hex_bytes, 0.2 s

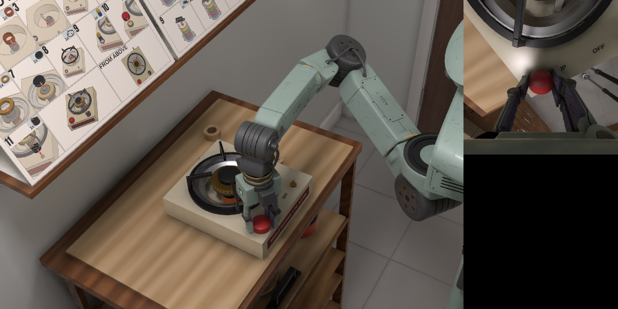R -7 1075 903, 0 100 0, 90 0 44, 41. Base. Camera 1172, -5 69 72, 100 7 0

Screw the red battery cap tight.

7FE7FC8027F97FECF1AFE800800800
